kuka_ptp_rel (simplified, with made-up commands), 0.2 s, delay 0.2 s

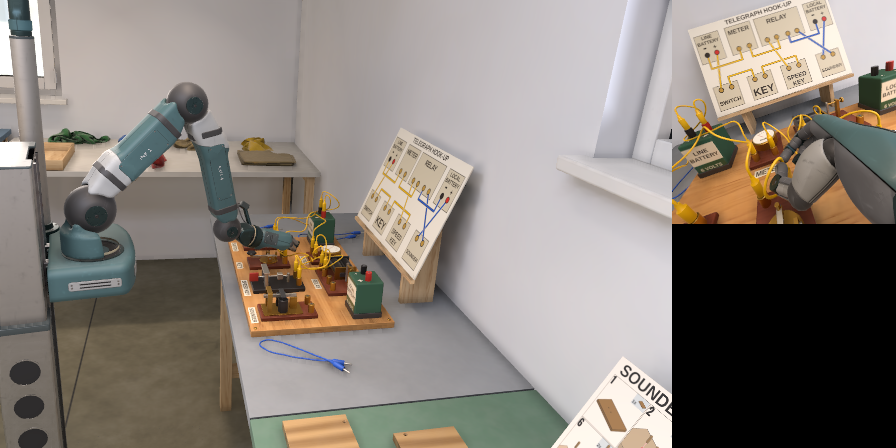R joints -11 38 130 -53 69, 601 144 88, 51 68 -53, 80 -61 0, 0, tips 17 36 107, 19 53 108, 7 44 74. Torso joints 649. Base. Camera 38 -1443 755, 39 86 -33, 92 -39 7

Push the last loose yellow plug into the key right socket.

PTP_REL {A1 0.01, A2 -0.04, A3 -0.01, A4 0.05, A5 0.00}
GRIP(0.3)
SET_thumb({thumb_x 0.5, thumb_y 0.8, thumb_z -1.3})
SET_index({index_x 1.0, index_y -4.6, index_z -2.7})
